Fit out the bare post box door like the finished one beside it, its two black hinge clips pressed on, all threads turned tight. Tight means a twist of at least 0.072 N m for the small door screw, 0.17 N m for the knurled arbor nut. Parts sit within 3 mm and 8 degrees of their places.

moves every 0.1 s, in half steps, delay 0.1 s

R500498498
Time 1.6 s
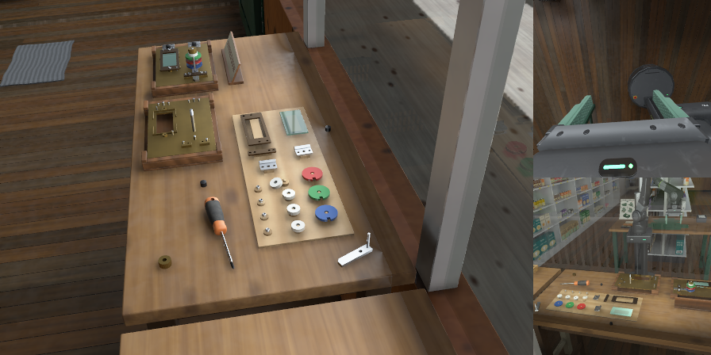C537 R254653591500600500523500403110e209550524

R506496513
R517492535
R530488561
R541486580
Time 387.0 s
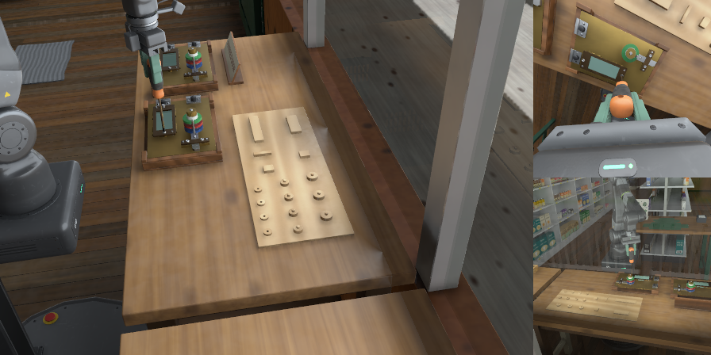C537 R427656555500600500557500418031e363546512

R498506500500536500500
R498506500500532500500
R500506500500520500500
hold
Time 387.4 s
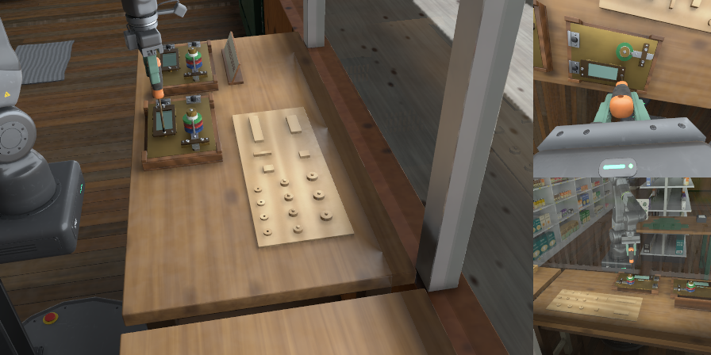C537 R427656555500600500539500408031e363546512

R500506498
hold
R500506498500508500500
R500506500500530500500
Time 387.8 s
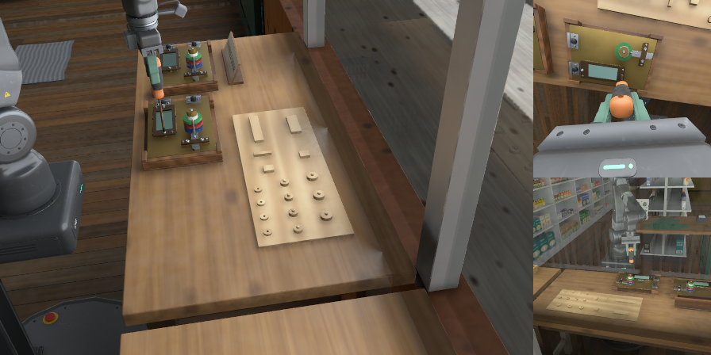C537 R427656555500600500537500407031e364546513

R500506500500556500500
R500506500500568500500
R500506500500568500500
R500506500500552500500
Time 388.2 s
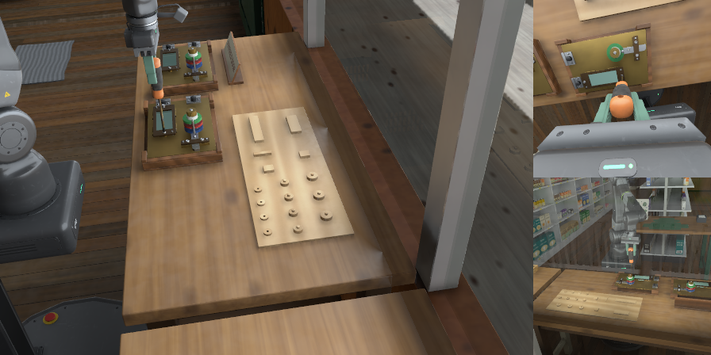C537 R427656555500600500501500400031e364546513

R500506500500536500500
R500500500500496500500
hold
hold
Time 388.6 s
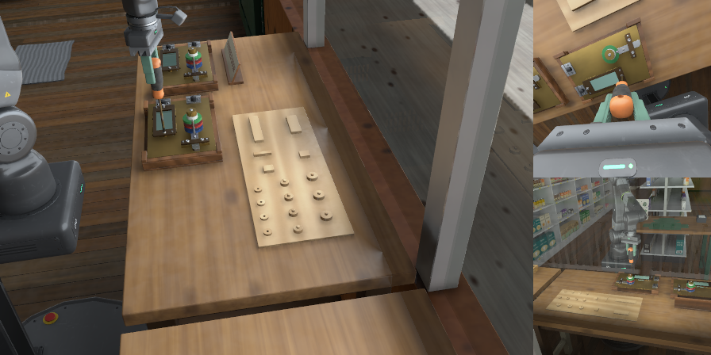C537 R427656555500600500490500401031e364546513

hold
hold
R500502498500518500500
R500504498500534500500
R500506500500536500500
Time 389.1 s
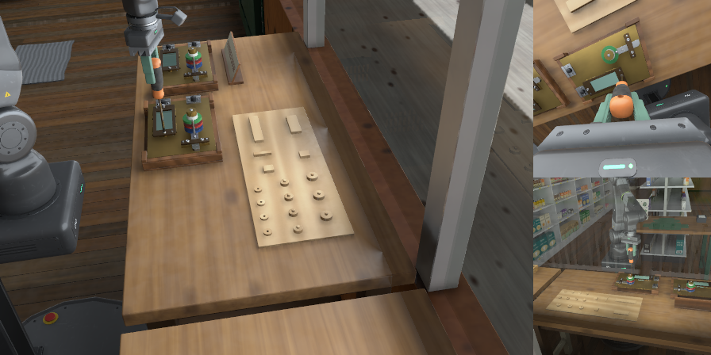C537 R427656555499600500482500402031e364546513

R500506500500532500500
R500506500500522500500
hold
hold
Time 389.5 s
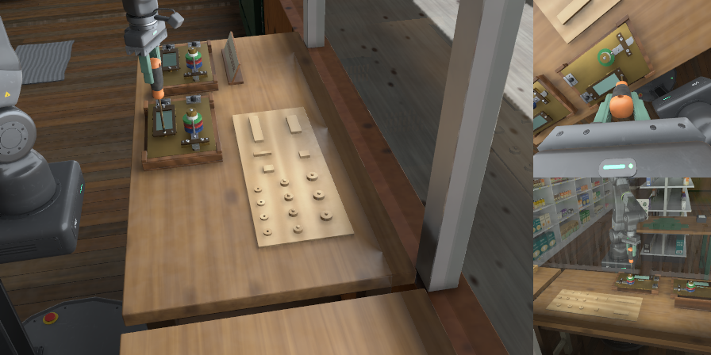C537 R427656556500600500467500406031e364546513

R500502498500500500500
R500500498500496500500
R500496498500496500500
R498490498
R498486498
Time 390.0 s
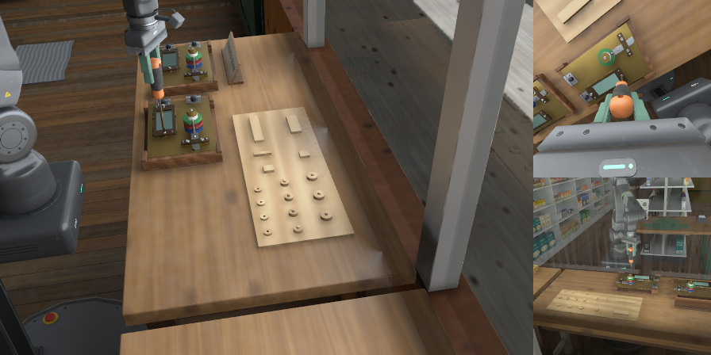C537 R427656555499600500469500405031e364546513

R500486502500496500500
R498484510500486500500
R497482518500470500500
R497486520500438500500
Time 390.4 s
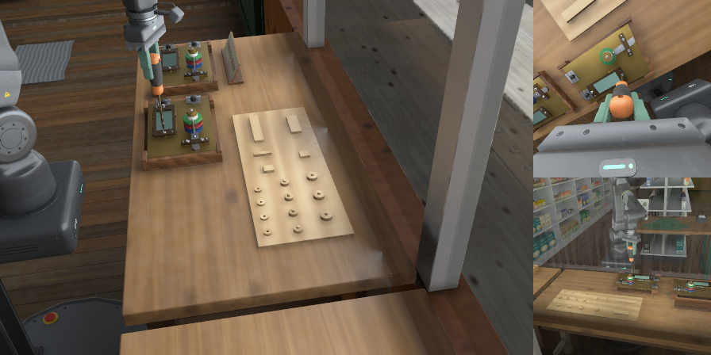C537 R427653556500600500474500404031e363546512

R497492518502410500500
R497498520502396500500
R497500522500394500500
R496498526500394498500
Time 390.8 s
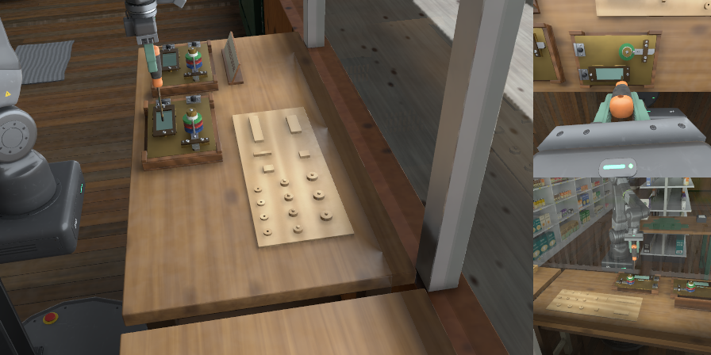C537 R426651561499600500532500405031e363546513

R496498528500394498500
R496498528500392500500
R498500526500392500500
R496500528502392500500
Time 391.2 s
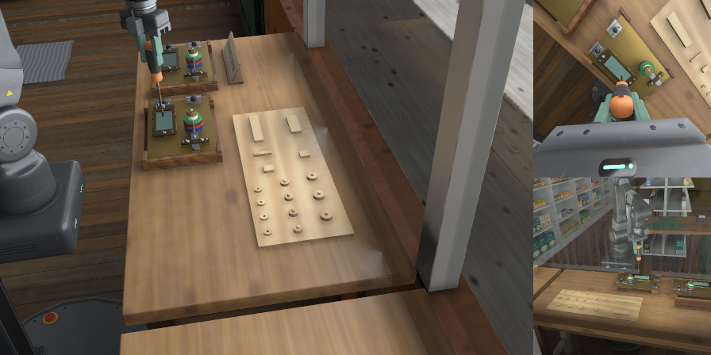C537 R426651567500600500590500457031e364546516

R496498528502394500500
R496498526500394500500
R496500526500392500500
R496500528500392500500
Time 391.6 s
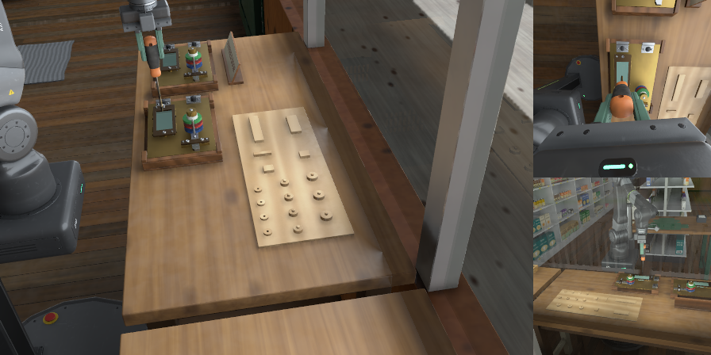C537 R425651573500600500594500535031e366547519

R496498528502394498500
R496498528502394498500
R496498526500392500500
R496500524500392500500
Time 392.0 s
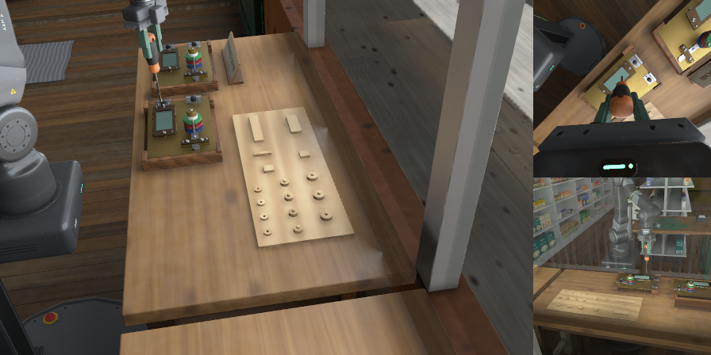C537 R424651579500600500540499592031e367547522

R497500522500394500500
R497498520502394500500
R497500518502400500500
R497504518500428500500
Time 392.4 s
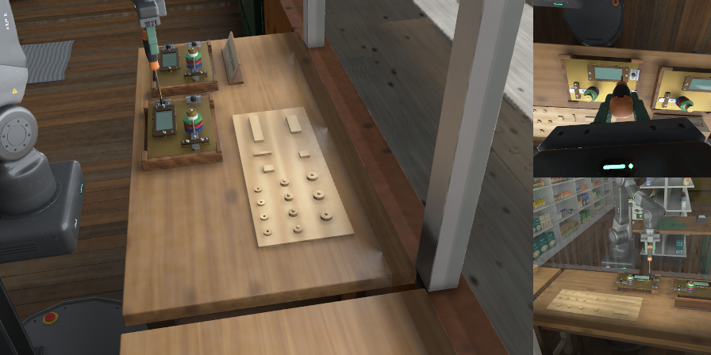C537 R424651585500600500462500592031e368548525

R497504518500460500500
R498502512500482500500
hold
hold
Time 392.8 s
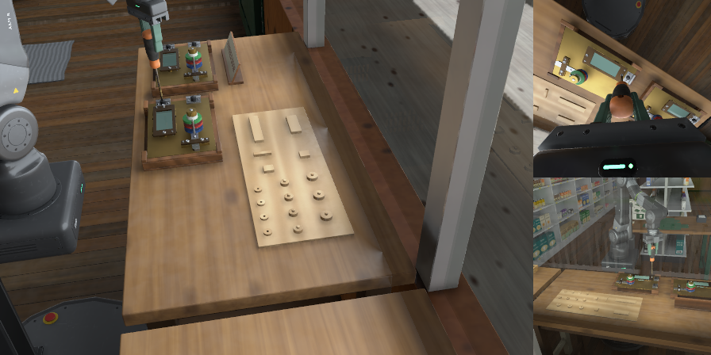C537 R423652589500600500431500572031e369549528

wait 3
R501500496
hold
hold
R499498496
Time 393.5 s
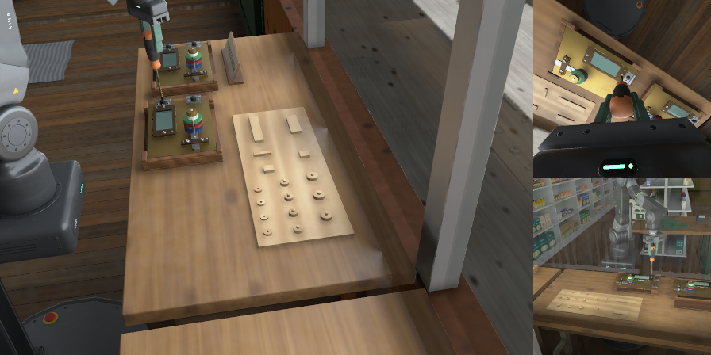C537 R423652588500600500431500572031e369549528

hold
hold
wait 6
R500506500
R500514502
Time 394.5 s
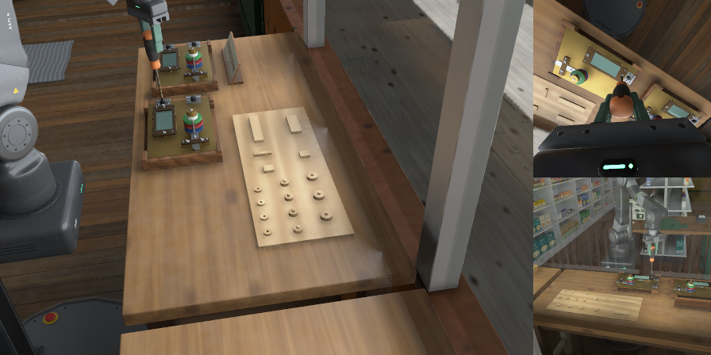C537 R423652588500600500431500572031e369549528

R500516502
R498512498500506500500
R501506496500548500500
R501506496502588500500
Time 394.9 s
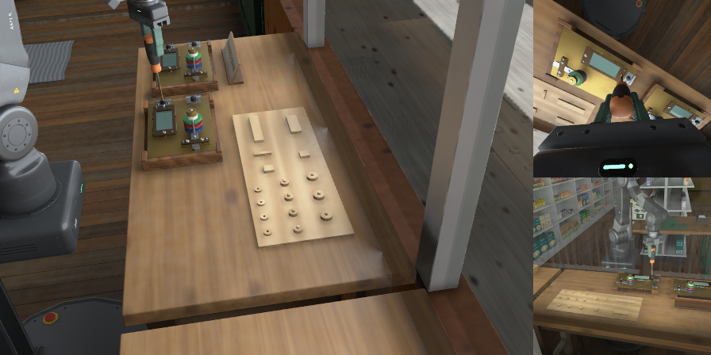C537 R423655589500600500435500576031e370550530

R500506498500582500500
R500506498500558500500
R500506498500544500500
R498506498502540500500
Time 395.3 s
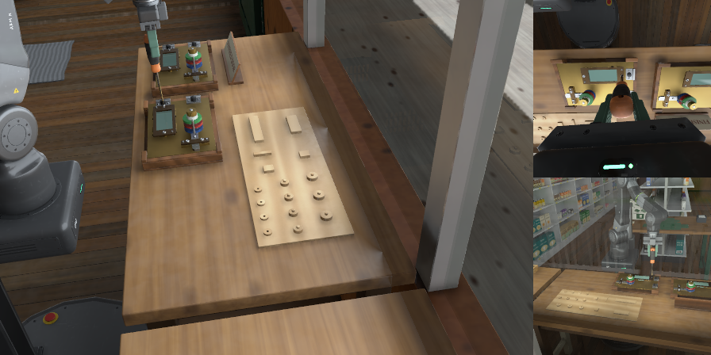C537 R423655588500600500483500599031e370550530

R498506498502540500500
R500506498500546500500
R500506498500572500500
R499506496502602500500
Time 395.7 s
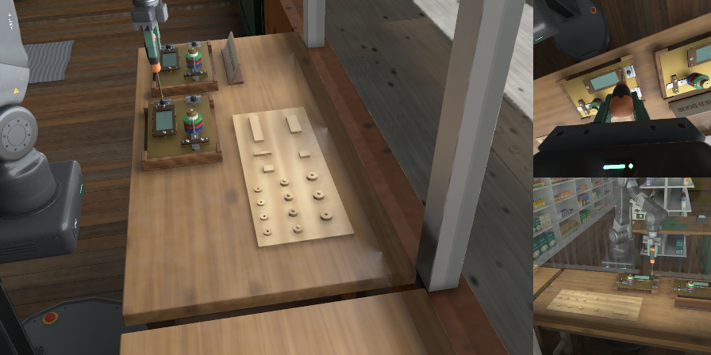C537 R423655588500600500517500599031e370550529

R499506496502618500500
R498506498500620500500
R498506498500620500500
R498506498502620500500
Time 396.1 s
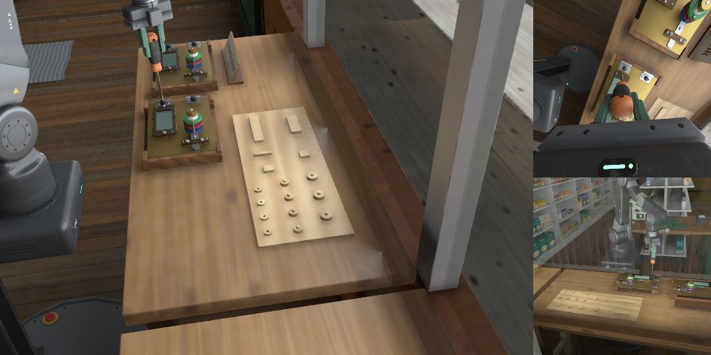C537 R423655588500600500585500552031e370549529

R498506498502620500500
R498506500502620500500
R496506499500620500500
R496506499500620500500
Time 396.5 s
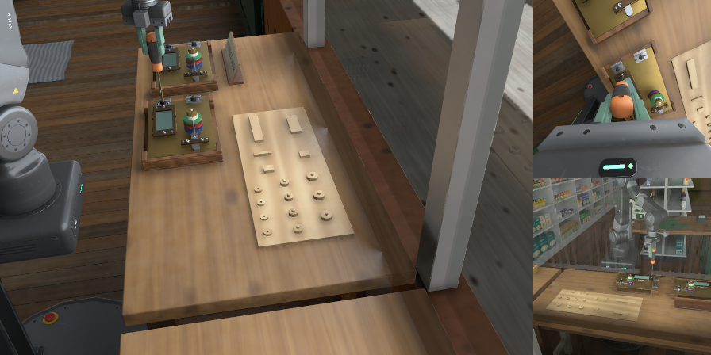C537 R423655588500600500594500467031e369549529

R498506500502620500500
R498506500502620500500
R498506500502620500500
R500504502500620500500
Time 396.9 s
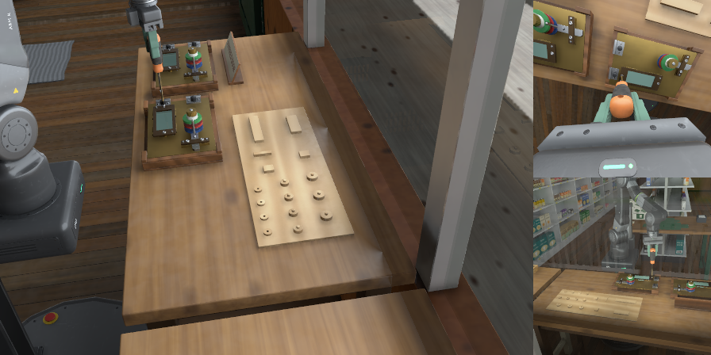C537 R422655588500600500534500406031e369549529

R500504502500620500500
R500504500502620500500
R500504500502620500500
R502504500502620500500
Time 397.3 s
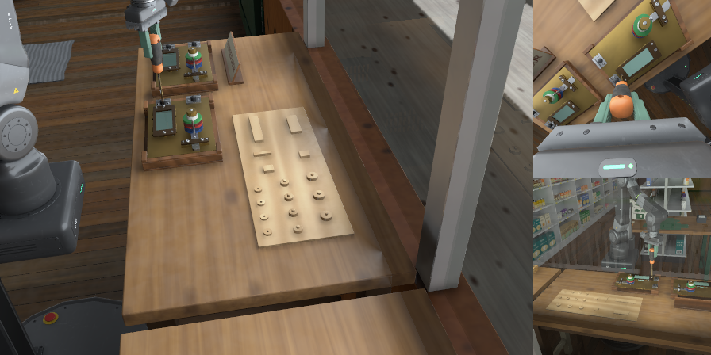C537 R422655588500600500448500414031e369549529

R502506500500620500500
R502506500500620500500
R502506500502620500500
R502504498502610500500
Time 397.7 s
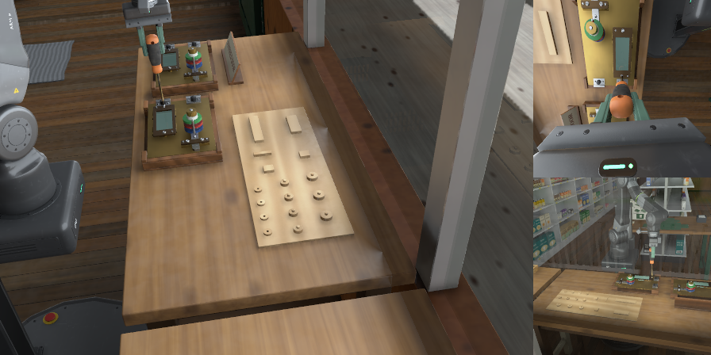C537 R423655589500600500401500486031e370550530

R500498498502566500500
R500492500500510500500
R498490500500450500500
R496494497502408500500
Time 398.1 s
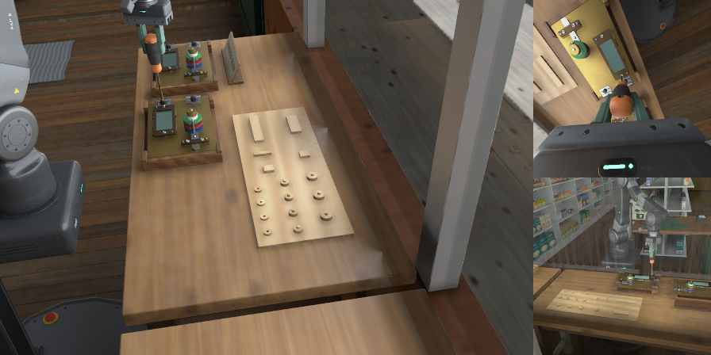C537 R423655589500600500402500518031e370550529

R497496495502390500500
R499498496500386500500
R499498496500386500500
R499500496500386500500
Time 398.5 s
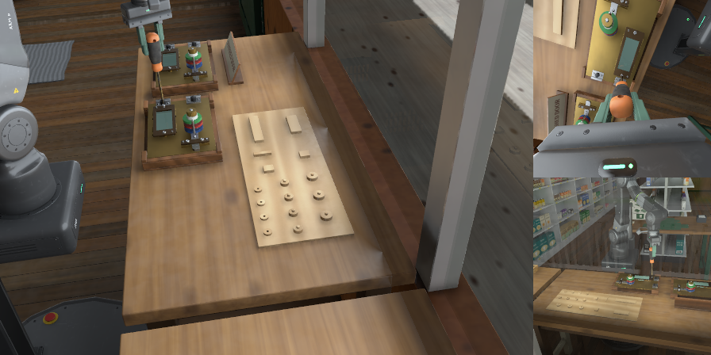C537 R422654589500600500420500440031e369549529

R499498496500386500500
R499498496500386500500
R499498496500386500500
R499500496500386500500
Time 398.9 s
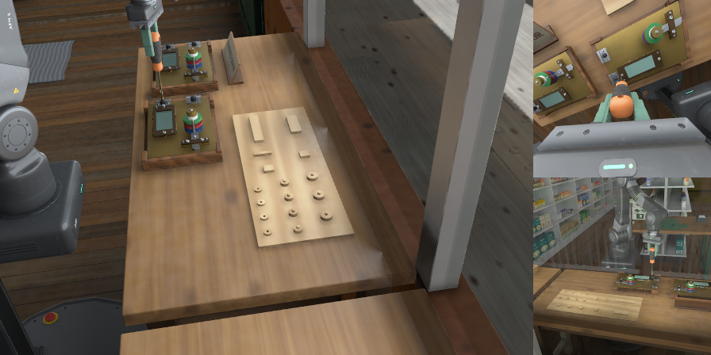C537 R422654588500600500492500400031e369549529

R501500496500386500500
R501498496500386500500
R503498496502386500500
R503498496502386500500
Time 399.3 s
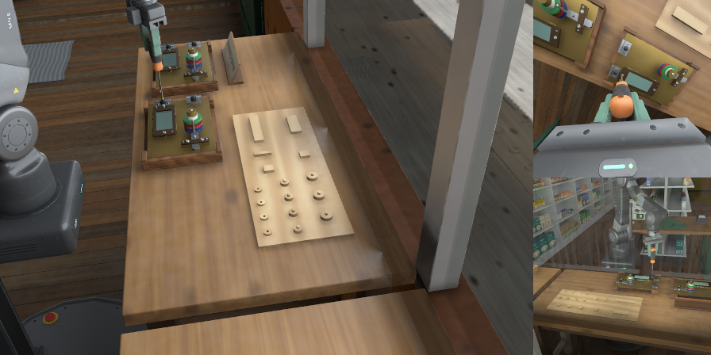C537 R422654588500600500570500428031e369549528

R503498496500386498500
R503498496500386498500
R500500498500386500500
R502500498500386500500
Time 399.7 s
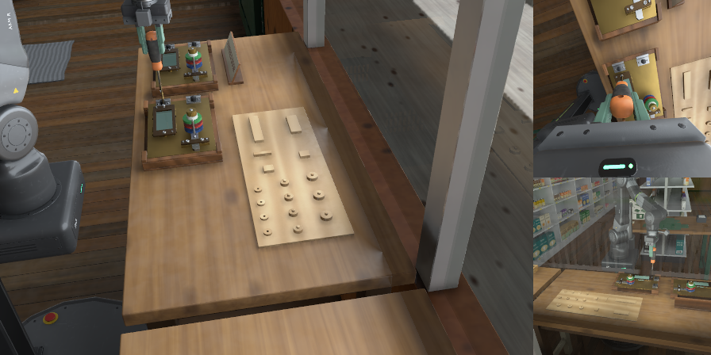C537 R423654588500600500600500505031e369549528

R502498500500384500500
R500498500500384500500
R500498500500386498500
R500500500502394498500
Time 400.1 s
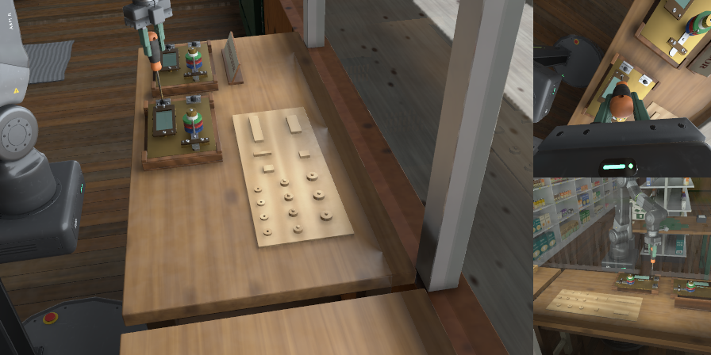C537 R423654588500600500561500579031e370549529

R500506498502434500500
R500512498500476500500
hold
hold
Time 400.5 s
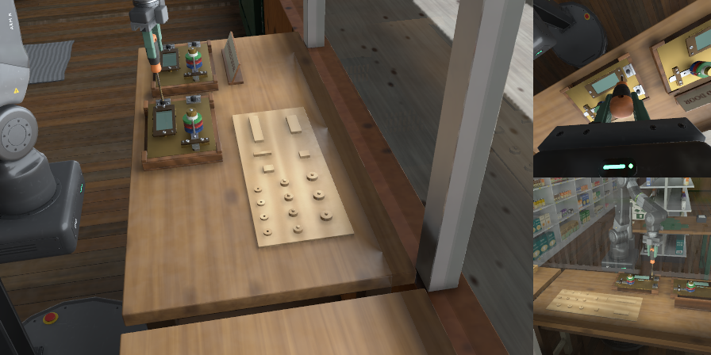C537 R424656588500600500525500597031e370550529

hold
R501506496502548500500
R499506496502596500500
R499506496500616500500
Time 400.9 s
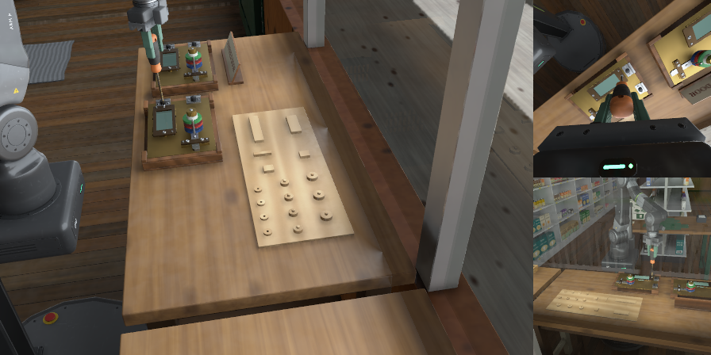C537 R424656588500600500547500588031e370550529

R498506498500618500500
R498506498500618500500
R496506497500618500500
R496506497502618500500
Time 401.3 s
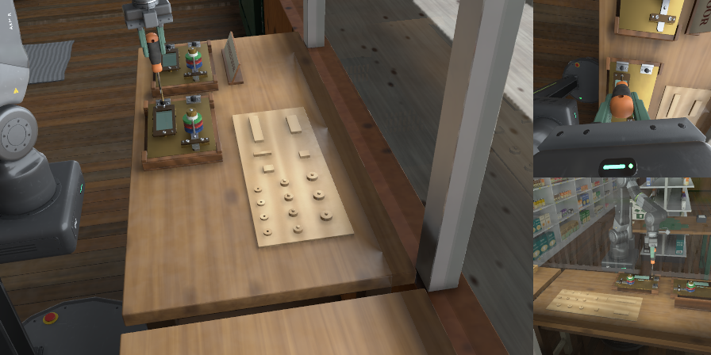C537 R423656588500600500597500522031e370549529

R496506497502618500500
R498506500502618500500
R498506500500618500500
R498506502500618500500
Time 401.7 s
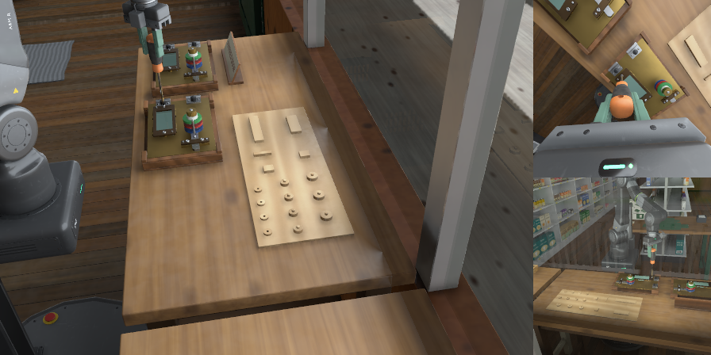C537 R423656587500600500580500441031e369549529

R498506500502618500500
R500506500502618500500
R500506500502618500500
R500506502500618500500
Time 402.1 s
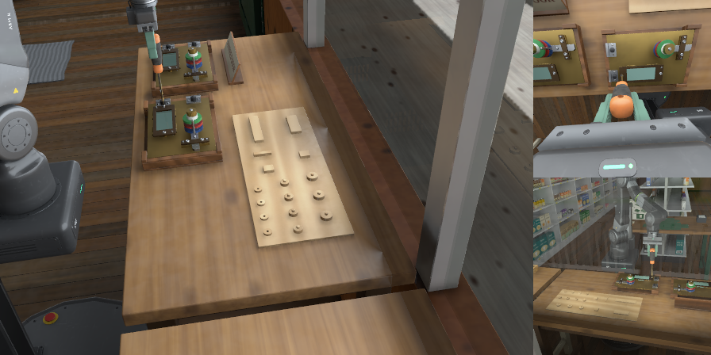C537 R422656588500600500507500400031e369549529

R500506502500618500500
R502506500500618500500
R502506500502618500500
R502506500502618498500
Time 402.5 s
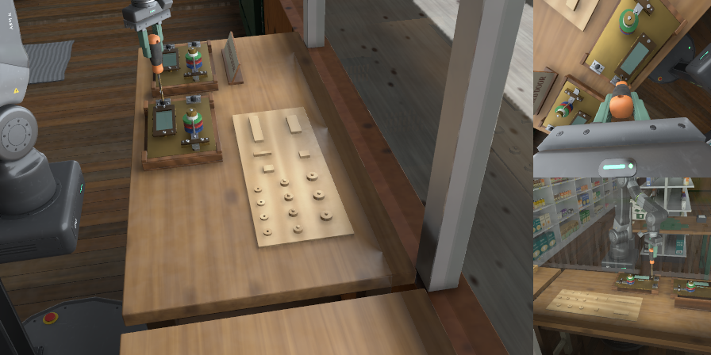C537 R422656589500600500429500430031e370550530

R502506500500618498500
R502506498500618500500
R502506498500610500500
R502500498500566500500
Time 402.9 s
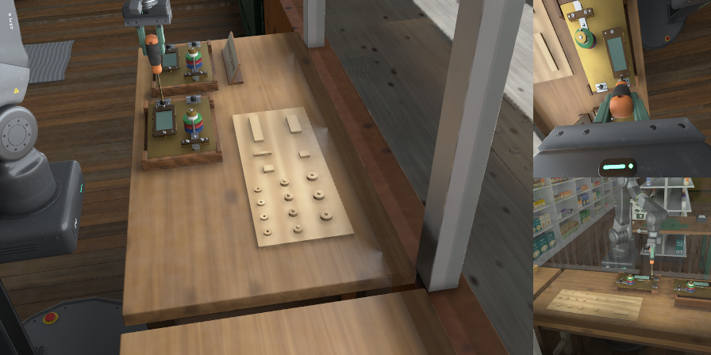C537 R423656589500600500400500508031e370550530

R500492498500510500500
R498492498502452500500
R496494497502408498500
R497498495500390498500
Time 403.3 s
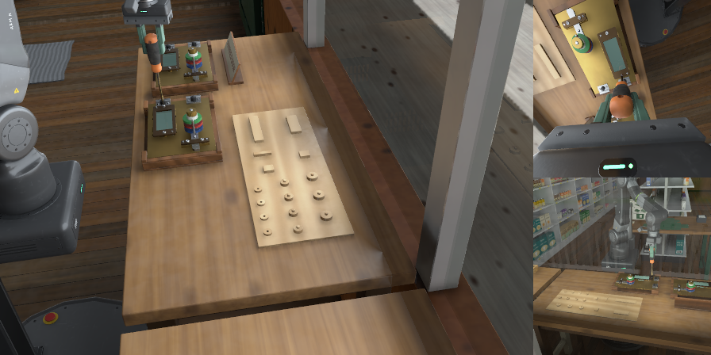C537 R423655589500600500400500500031e370550529

R499498496500386500500
R499498496500386500500
R499498496500386500500
R497498495500386500500
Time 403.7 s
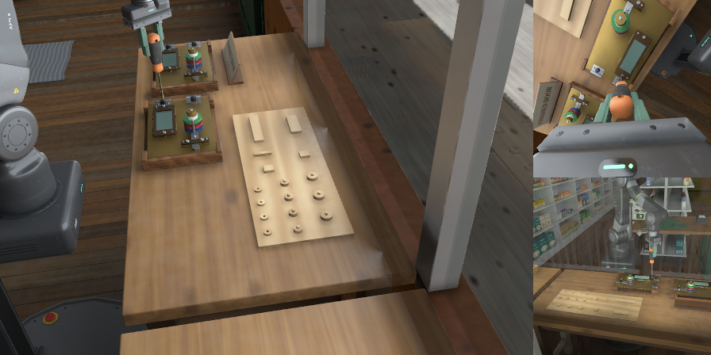C537 R423655588500600501434501425031e369549529

R499500496500386500500
R501500496500386500500
R501498496500386500500
R501498496500386500500
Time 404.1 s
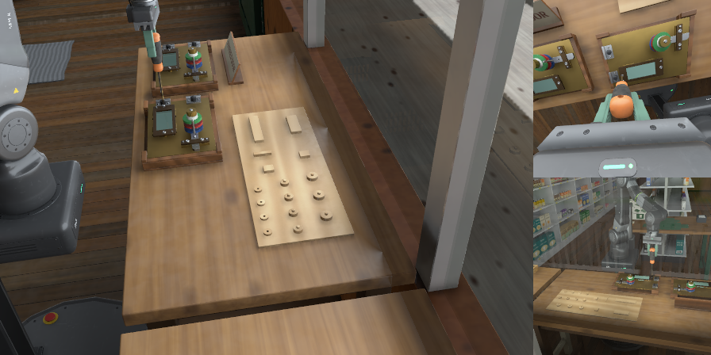C537 R422655588500600500513500401031e369549529

R501498494500386498500
R501500496500386498500
R501498496500384500500
R503498496500384500500
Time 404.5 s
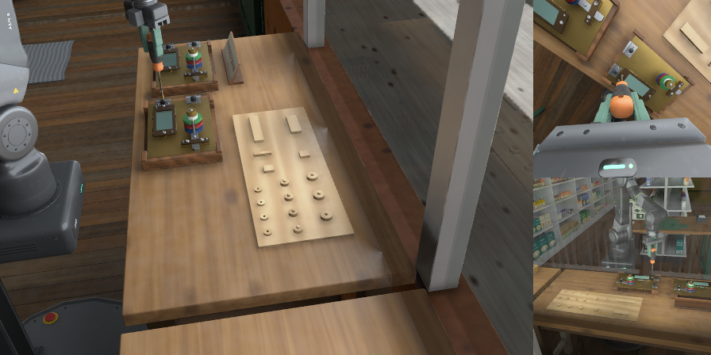C537 R423655588500600500583500444031e369549528

R502498498500386500500
R502500498500386500500
R502500498500386498500
R502498500500386498500
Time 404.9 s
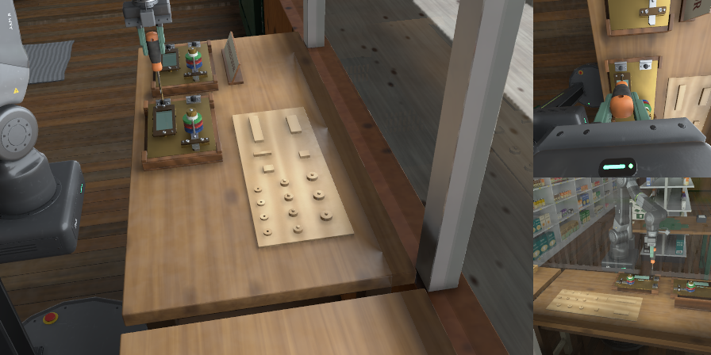C537 R423655588500600500596500526031e369549529

R500498500500386500500
R500498500500386500500
R500500500502394500500
R500504500502432500500
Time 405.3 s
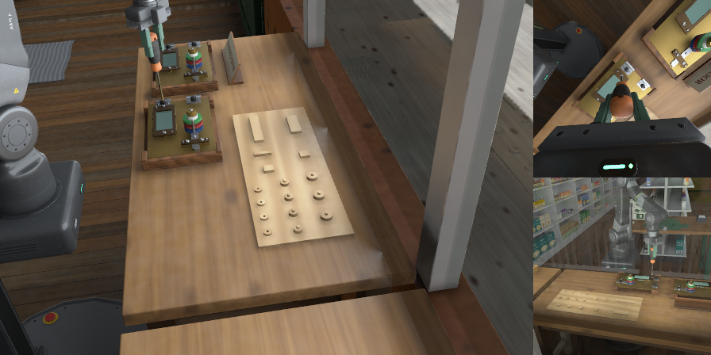C537 R424655588500600500544500590031e370549529

R500510498
R500510498500496500500
hold
hold
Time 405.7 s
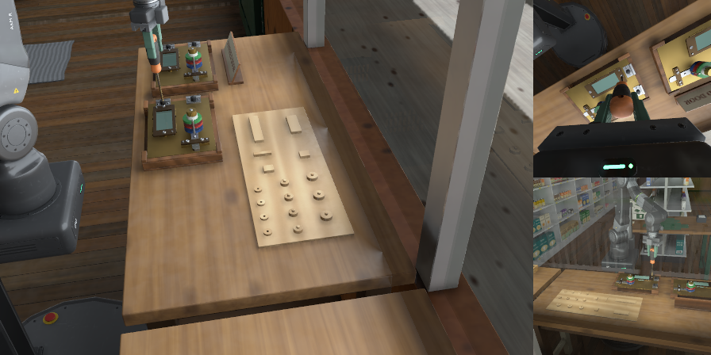C537 R424656588500600500525500597031e370550530

R498506498500550500500
R499506496500598500500
R499506496500616500500
R499506496500616500500
